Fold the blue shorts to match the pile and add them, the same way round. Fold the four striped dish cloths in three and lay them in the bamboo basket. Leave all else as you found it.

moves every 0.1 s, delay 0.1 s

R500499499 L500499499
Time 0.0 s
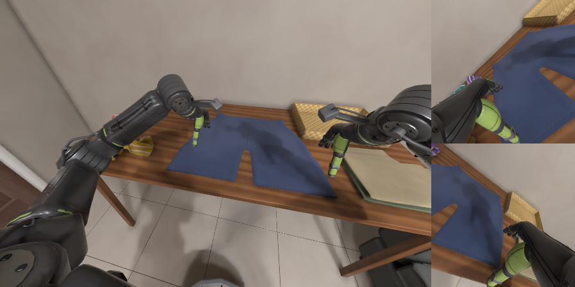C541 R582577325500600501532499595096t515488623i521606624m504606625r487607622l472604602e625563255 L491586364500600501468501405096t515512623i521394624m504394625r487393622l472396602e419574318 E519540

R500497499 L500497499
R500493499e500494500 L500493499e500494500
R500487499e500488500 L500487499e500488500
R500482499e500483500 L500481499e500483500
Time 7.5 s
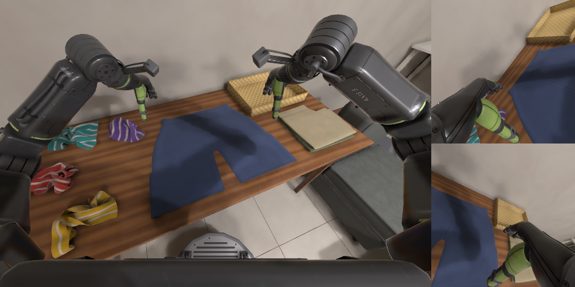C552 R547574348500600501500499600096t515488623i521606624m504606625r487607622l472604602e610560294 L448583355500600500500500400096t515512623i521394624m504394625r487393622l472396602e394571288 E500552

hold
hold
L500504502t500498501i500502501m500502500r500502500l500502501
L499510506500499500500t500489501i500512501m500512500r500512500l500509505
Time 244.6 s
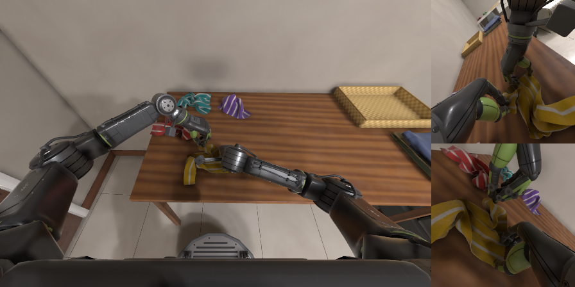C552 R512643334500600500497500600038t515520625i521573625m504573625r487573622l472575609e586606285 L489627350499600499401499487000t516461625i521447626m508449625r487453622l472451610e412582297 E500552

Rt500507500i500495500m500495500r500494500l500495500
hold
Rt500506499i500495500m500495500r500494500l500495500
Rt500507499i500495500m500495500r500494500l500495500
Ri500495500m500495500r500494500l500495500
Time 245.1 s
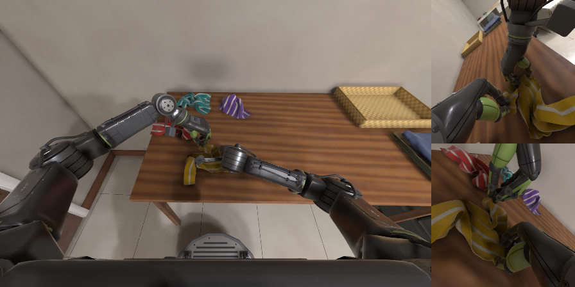C552 R512643334500600500497500600027t515527625i521569625m504568625r487566622l472570609e586606285 L489627350499600499401499487000t516461625i521447626m508449625r487453622l472451610e412582297 E500552

Ri500495500m500495500r500494499l500495500
Rt500503500i500495500m500495500r500494499l500495500
Rt500503500i500495500m500495500r500494500l500495500
Rt500503500i500494500m500495500l501495500
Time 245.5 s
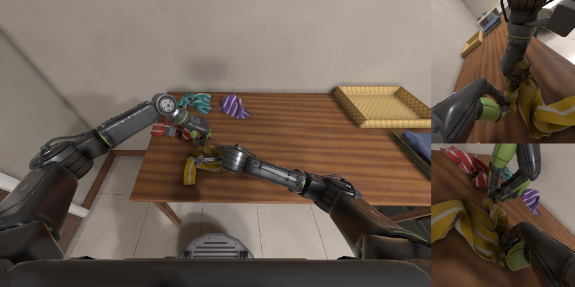C552 R512643334500600500497500600016t515532624i521563626m504561625r487558621l472563609e586606285 L489627350499600499401499487000t516461625i521447626m508449625r487453622l472451610e412582297 E500552

Rt500504500i500494500m500495500r500495500l501495500
Ri500494500m500495500r500494500l500495500
Rt499504500i500494500m500495500r500495500l500495500
Rt499504500i500494500m500495500r500494500l500495500
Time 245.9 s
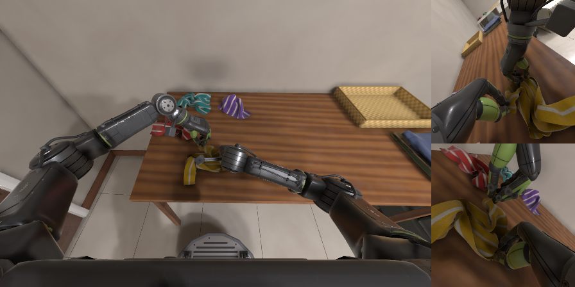C552 R513643334500600500497500600005t515536624i521557626m504555625r487552622l472557609e586606285 L489627350499600499401499487000t516461625i521447626m508449625r487453622l472451610e412582297 E500552

Rt500505500i500493499m500495500l500495500
Rt500506500i500497499m500495500l500495500
Rt500507500m500495500
Rt501512496i499492497m500497498
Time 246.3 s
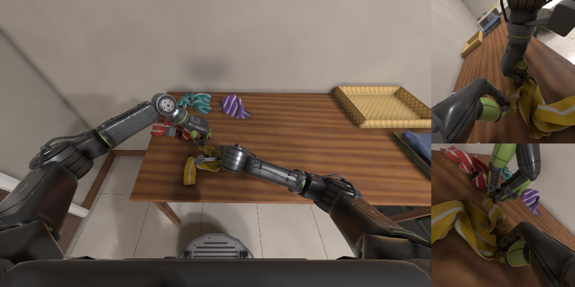C552 R512642334500600500497500600000t514537625i521554626m504550626r487547622l472550609e586606285 L489627350499600499401499487000t516461625i521447626m508449625r487453622l472451610e412582297 E500552

R501503498t504529487i498481493m501492495
Rt507542475i497473487m502487492
Rt508546471i497471485m501486492
hold
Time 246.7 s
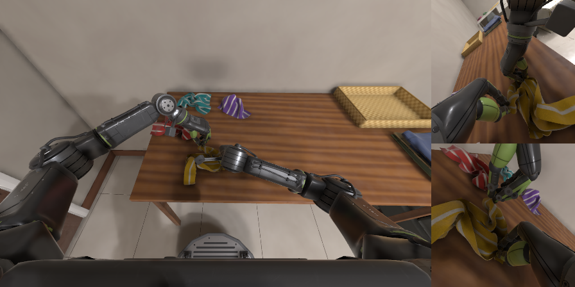C552 R513643334500600499497501600000t514539625i522552626m503549625r487547622l472549609e586606285 L489627350499600499401499487000t516461625i521447626m508449625r487453622l472451610e412582297 E500552

Rm502487493
hold
hold
R501503499
Rt508545472i497472485
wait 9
R501502499
hold
hold
R502498498500498500500
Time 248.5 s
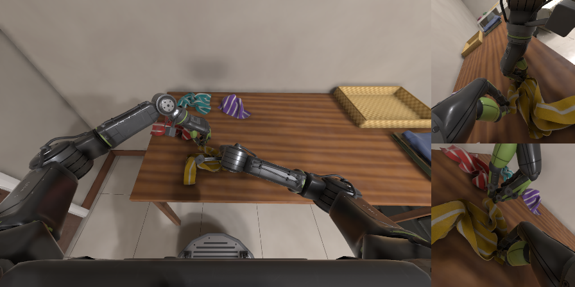C552 R512643334500600499497501600000t514540625i521552626m504549625r487547622l472549609e586606285 L489627350499600499401499487000t516461625i521447626m508449625r487453622l472451610e412582297 E500552

R504495497500496500500
R508489497500492500500
R511482497500488500500
R511478497501486500500
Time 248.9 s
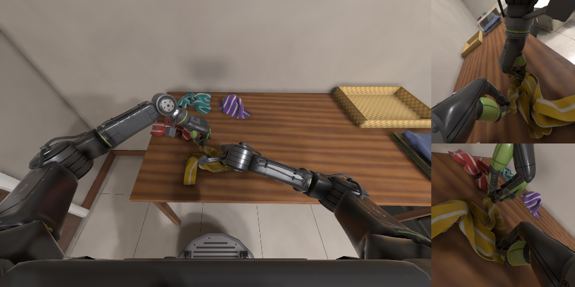C552 R515639333500600499488501599000t514540625i521552626m504549625r487547622l472549609e589604285 L489627349499600499401499487000t516461625i521447626m508449625r487453622l472451610e412582297 E500552

R511477496501485501500
R511477496500485501500
R511479497500487500500m501486492
R508484498500490500500
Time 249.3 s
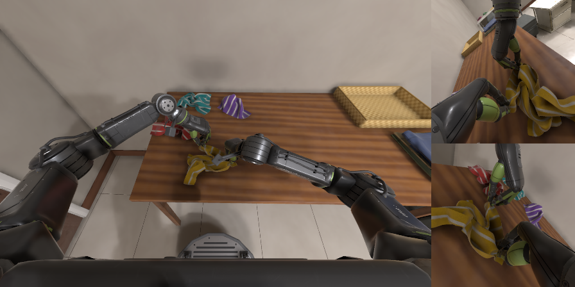C552 R519630332500600500467500594000t514540625i521552626m504549625r487547622l472549609e598598285 L489627349499600499401499487000t516461625i521447626m508449625r487453622l472451610e412582297 E500552

R505490498500493500500
R502495499
hold
R500499499
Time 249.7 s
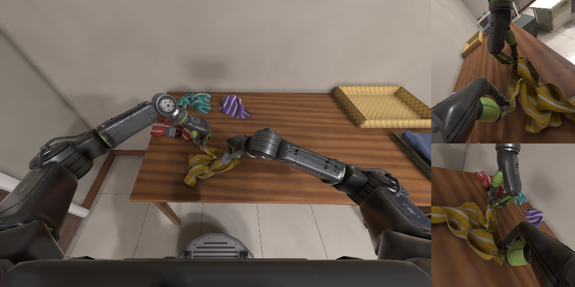C552 R521627332500600500459500591000t514541624i521552626m504549625r487547622l472549609e603594284 L489627349499600499401499487000t516461625i521447626m508449625r487453622l472451610e412582297 E500552

hold
hold
hold
hold
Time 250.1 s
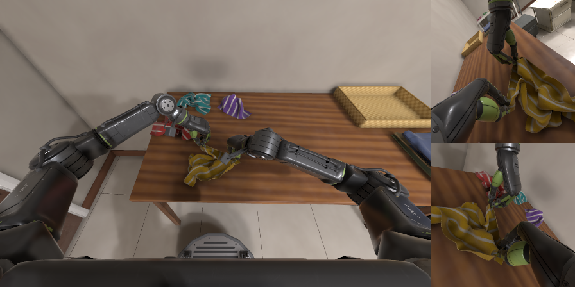C552 R521627331500600500459500591000t514541624i521552626m504549625r487547622l472549609e603594284 L489627349499600499401499487000t516461625i521447626m508449625r487453622l472451610e412582297 E500552

R501495500500499501500 L500495499
R503490502501497501500 L500490499500499499500
R505482504502494501500 L499482499501499497500
R505476505503491502500 L499476499501499496500
R506472507503490503500e513481502 L499472499501499496500
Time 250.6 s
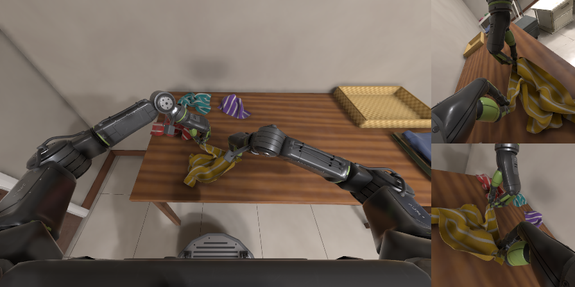C552 R522623333499600501455499589000t514541624i521552626m504549625r487547622l472549609e604592284 L489623349502600500401501486000t516461625i521447626m508449625r487453622l472451610e410581297 E500552

R507471507503490503500 L500471499501498496500
R507471507503491503500 L499471499500498496500
R506471507503490503500 L499470499500498496500
R506471508503490503500 L499470499501498496500
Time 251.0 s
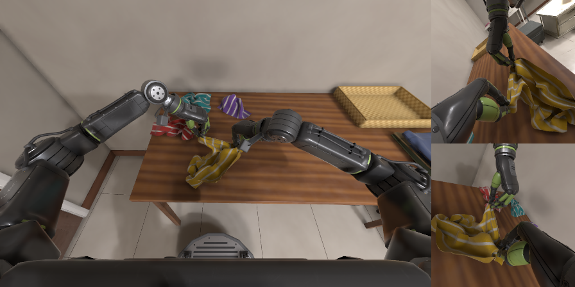C552 R525611336495600505443493582000t514541624i521552626m504549625r487547622l472549609e610585285 L489611349507600501402508484000t516461625i521447626m509449625r487453622l472451610e408578297 E500552

R506470507503490503500 L499471499501499496500
R505470507503490503500 L499471499501499496500
R504471507504490502500 L499470499501498496500
R503471506504491502500 L499471499502498496500e496489501
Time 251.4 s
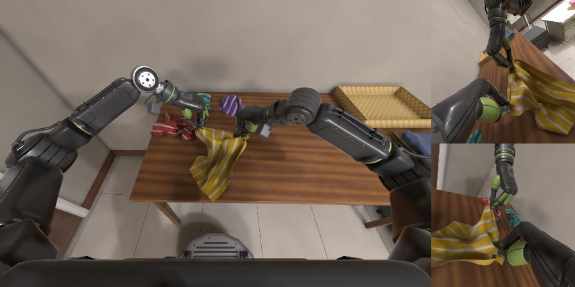C552 R527599339490599509431487572000t514541624i521552626m504549625r487547622l472549609e613578285 L489599349513599503403514482000t516461625i521447626m509449625r487453622l472451610e406574297 E500552

R502470506505492503500 L499470499503498496500e494487500
R502470506506493503500 L499470498504499496500e495491499
R502471506507494503500 L499470498505499496500e496494499
R502470505507494503500 L499471499506499495500e496494499
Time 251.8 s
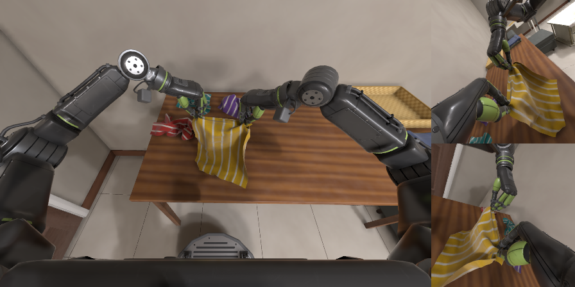C552 R528586343485598515424479561000t514541624i521552626m504549625r487547622l472549609e614574286 L489586349519598507404520480000t516461625i521447626m509449625r487453622l472451610e404570297 E500552

R502471505507494502500 L499471500507498495500e496493499
R502470506507494502500 L499470500507498496500e496492499
R501470506508494503500 L499471500506498496500e496492499
R501471505508494503500 L499471500506499496500
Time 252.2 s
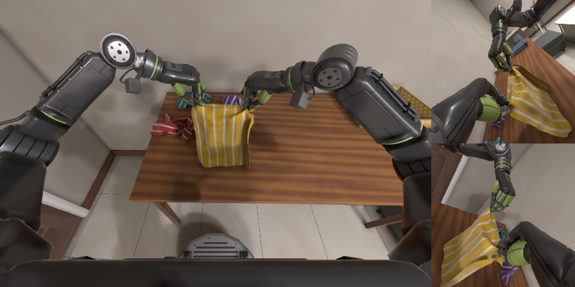C552 R529574346480595523419470551000t514541624i521552626m504549625r487547622l472549609e615570287 L489574350525595517406528481000t516461625i521447626m509449625r487453622l472451610e402566296 E500552

R501471505507494503500 L499470500506499495500
R502470505507494502500 L499470501507499495500
R502470505507494502500 L499470501507498496500
R501471505508495503500 L499470501506498496500
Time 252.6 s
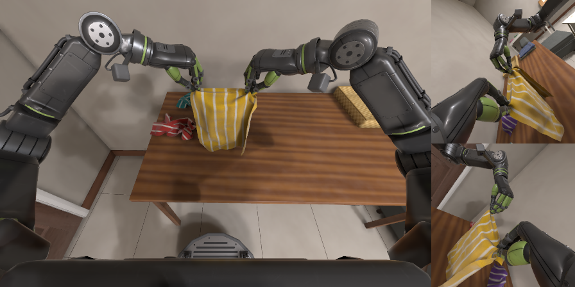C552 R529561349474591532417462540000t514541624i521552626m504549625r487547622l472549609e614567289 L488561351531591526409536482000t516460625i521447626m509449625r487453622l472451610e401563296 E500552

R501471505508495503500 L499470502506499496500
R502470504507494503500 L499471502507499496500
R502470504507494503500 L499471502507498495500
R501471504507494502500 L498471502506498495500
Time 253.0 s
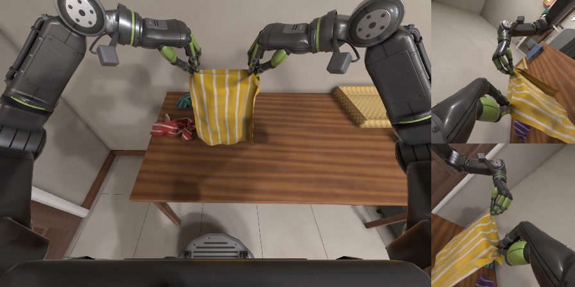C552 R530548351467586539415455528000t514541624i521552626m504549625r487547622l472549609e612564291 L488548352536586535411543484000t516460625i521447626m509449625r487453622l472451610e401560297 E500552

R501473504507495502500 L498473501506499496500
R501480502505496502500 L499480501505499497500
R501487501504498501500 L500487500
R500494500 L500493499501500499500
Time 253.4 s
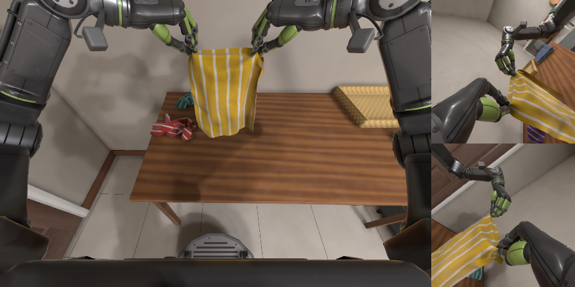C552 R530537353461581544415450517000t514541624i521552626m504549625r487547622l472549609e610562294 L488537354540581543414550486000t516460625i521447626m509448625r487453622l472451610e401557297 E500552

hold
L500499499
hold
hold
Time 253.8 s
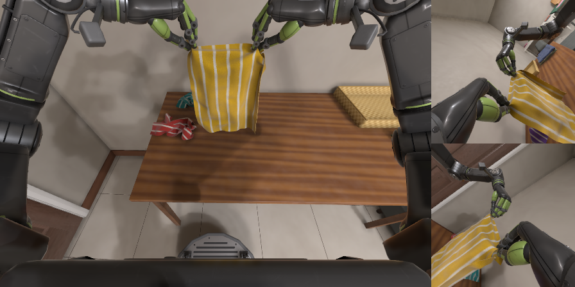C552 R530536354461580545415450516000t514541624i521552626m504549625r487547622l472549609e609561294 L488536354540580544415550486000t516460625i521447626m509448625r487453622l472451610e401557298 E500552

hold
R500498499500499500500
hold
hold
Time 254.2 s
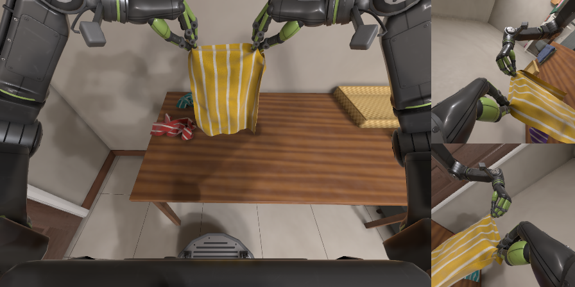C552 R530536354461580545415450516000t514541624i521552626m504549625r487547622l472549609e609561294 L488536354540580544415550486000t516460625i521447626m509448625r487453622l472451610e401557298 E500552

hold
R500499498
hold
hold
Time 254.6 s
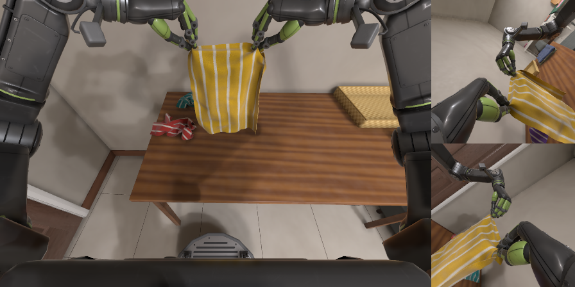C552 R530536354461580545415450515000t514541624i521552626m504549625r487547622l472549609e609561294 L488536354540580544415550486000t516460625i521447626m509448625r487453622l472451610e401557298 E500552

hold
hold
R500499499501499500500 L500499498502500500500
R500499499503496499500 L500499498504501499500
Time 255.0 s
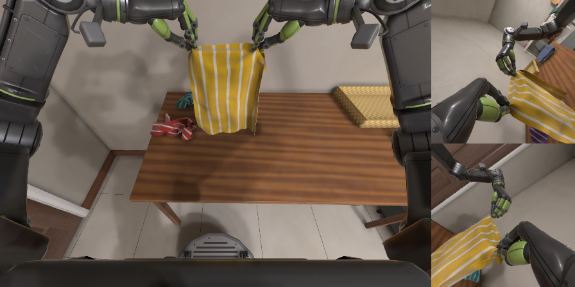C552 R530536354461580545415450515000t514541624i521552626m504549625r487547622l472549609e609561294 L488536354540580544415550486000t516460625i521447626m509448625r487453622l472451610e401557298 E500552

R500500498506492498500 L499498498507502498500e497504497
R500500498509489498500 L498498498509503498500
R500500498510488498500 L499498498511504498500
R500501498511487497500 L499499498512504498500
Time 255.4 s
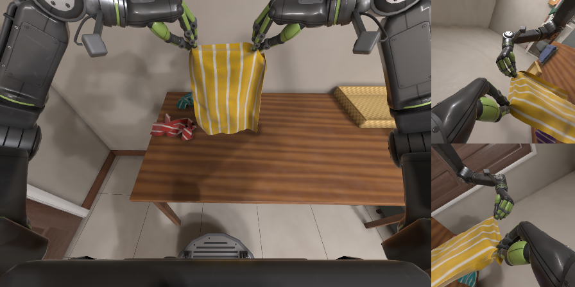C552 R530537354458577547413451502000t514542624i521552626m504549625r487547622l472549609e609563295 L488536354543575550415553494000t516460625i521447626m509448625r487453622l472451610e400559296 E500552

R500501499511487496500 L499498498512504497500
R500501499511486496500 L499498498512504497500
R500500498510486497500 L499498498512504497500
R501500498510487497500 L499499498512504498500
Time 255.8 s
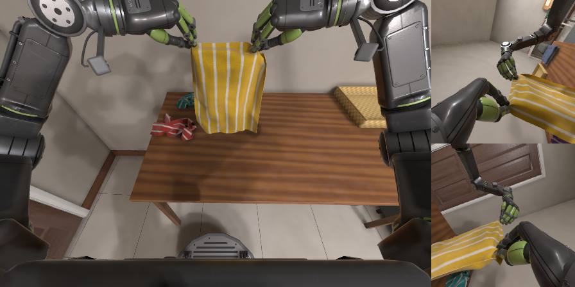C552 R530537354452572550412457477000t514542624i522552626m504549625r487547622l472549609e606565297 L488535354549564560417556508000t516460625i521447626m509448625r487453622l472451610e399565294 E500552

R501500499510488497500e495498504 L500499498511504498500
R501500499510488497500 L500498498510504498500
R500500498507491498500 L500498498508503498500
R500500498505494499500 L500499499506502499500
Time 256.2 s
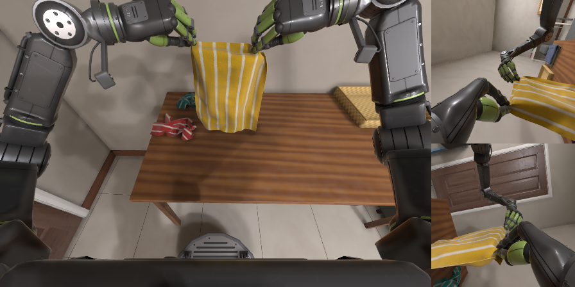C552 R530537354446567551417466456000t514542624i522552626m504549625r487547622l472549609e603564298 L488534354554552566420556522000t516460625i521447627m509448626r487453622l472451610e399570293 E500552

R500499499
R500499499 L500499499
hold
hold
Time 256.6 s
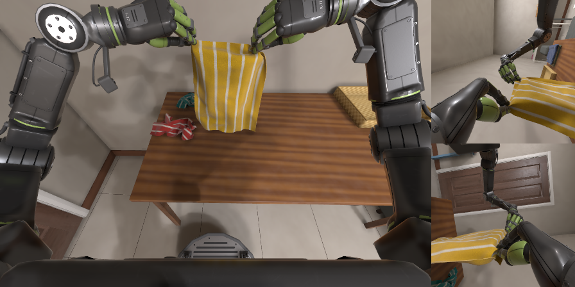C552 R530537354443565551419469450000t514542624i522552626m504549625r487547622l472549609e602565299 L488534354556548568421555527000t516460625i521447627m509448626r487453622l472451610e399572293 E500552

hold
B500496500
B499490500
B499482500
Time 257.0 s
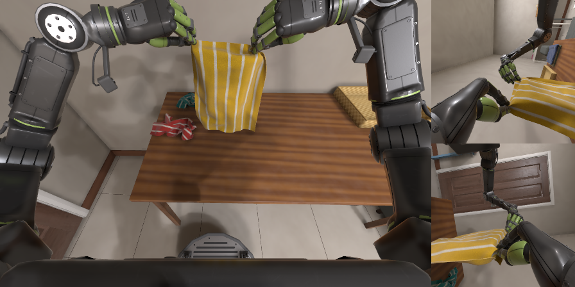C552 R530537354444565551419469450000t514542624i522552626m504549625r487547622l472549609e603565299 L488534354556548568421555527000t516460625i521447627m509448626r487453622l472451610e400572293 E500552

B498473500
B497465500
L504499498 B497459500
B497453499
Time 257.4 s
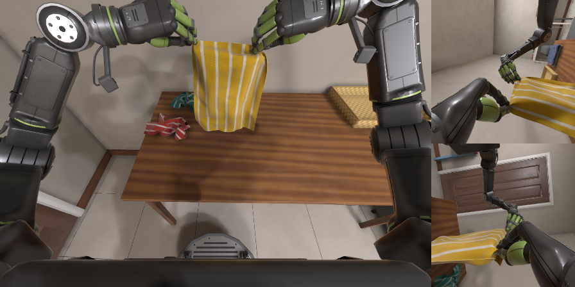C552 R531537354444565551419469450000t514542624i522552626m504549625r487547622l472549609e604565299 L489534354556548568421555527000t516460625i521447627m509448626r487453622l472451610e401571293 E500552

B496447499
B496443500
B496439500
B496436500
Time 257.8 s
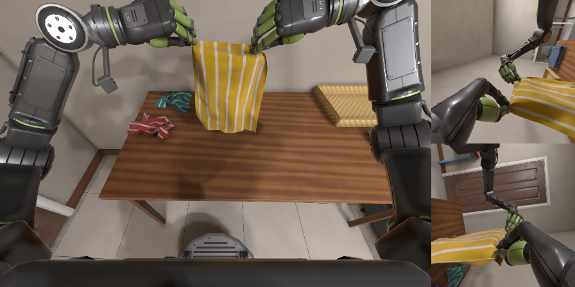C552 R530537354444565551419469450000t514542624i522552626m504549625r487547622l472549609e603565299 L488534354556548568421555527000t516460625i521447627m509448626r487453622l472451610e400572292 E500552

B495434500
B495434500
B496434499
B496435499
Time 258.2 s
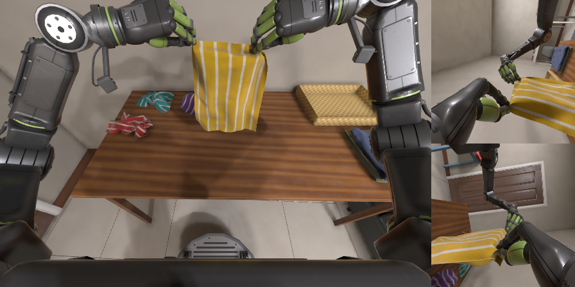C552 R530538354444565551419469450000t514542624i522552626m504549625r487547622l472549609e602565299 L488534354556548568421555527000t516460625i521447627m509448626r487453622l472451610e399572292 E500552

B496438500
B496441500
B496445500
B496450499
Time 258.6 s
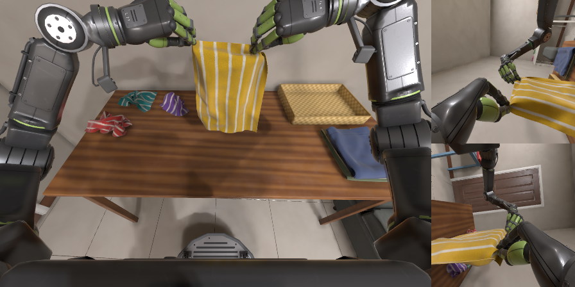C552 R530538354443565551419469450000t514542624i522552626m504549625r487547622l472549609e602565299 L488534354556548568421555527000t516460625i521447627m509448626r487453622l472451610e399572292 E500552

B497456500
B497462500
B498469500
B498477500
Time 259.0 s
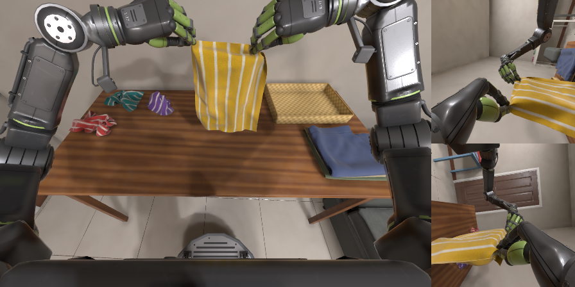C552 R530538354443565551419469450000t514542624i522552626m504549625r487547622l472549609e601565299 L488534354556548568421555527000t516460625i521447627m509448626r487453622l472451610e398572292 E500552

B499486500
B499493500
hold
hold
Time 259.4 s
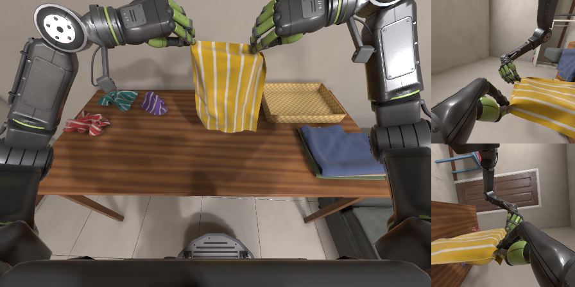C552 R529538354443565551419469450000t514542624i522552626m504549625r487547622l472549609e601564299 L487534354556548568421555526000t516460625i521447627m509448626r487453622l472451610e398572292 E500552

hold
hold
hold
hold
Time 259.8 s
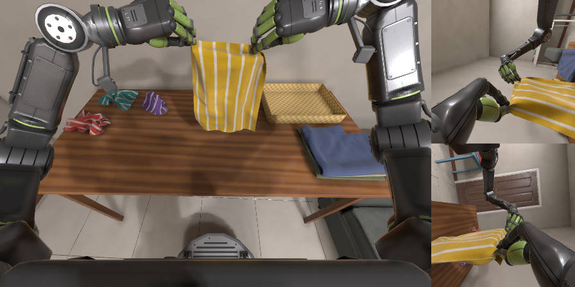C552 R530537354444565551419469450000t514542624i522552626m504549625r487547622l472549609e603565299 L488534354556548568421555527000t516460625i521447627m509448626r487453622l472451610e399572292 E500552

hold
hold
hold
hold
